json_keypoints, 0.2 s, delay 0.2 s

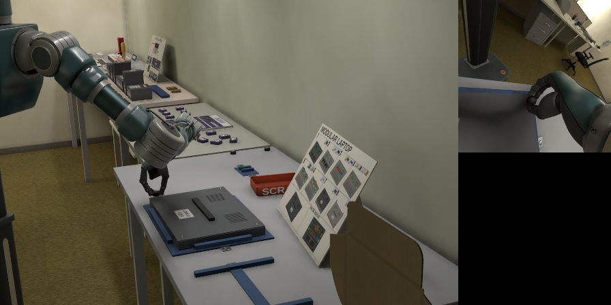R 363 -234 58, 0 1 -100, -25 97 0, 16, tips 15 31 125, 24 61 126, 6 62 125, -10 43 56, -22 41 51. Base. Camera -1198 -1247 704, 86 42 -28, 43 -90 -4
{"arm": {"points": [362.4, -235.1, 178.0, 367.4, -251.8, 57.9, 358.4, -216.9, 58.1], "thumb": [15.1, 30.6, 124.8], "index": [24.3, 60.8, 125.6], "middle": [6.4, 62.3, 125.3], "ring": [-9.9, 42.6, 56.1], "little": [-21.7, 41.4, 50.8]}, "base": [0.0, 0.0, 0.000]}

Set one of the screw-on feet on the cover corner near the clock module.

{"arm": {"points": [356.6, -236.2, 175.5, 359.5, -245.7, 55.4, 354.2, -225.1, 55.6], "thumb": [16.7, 42.0, 121.7], "index": [22.9, 54.4, 123.5], "middle": [6.1, 58.1, 123.5], "ring": [-10.2, 42.6, 56.0], "little": [-21.3, 41.2, 51.0]}, "base": [0.1, 0.0, 0.000]}
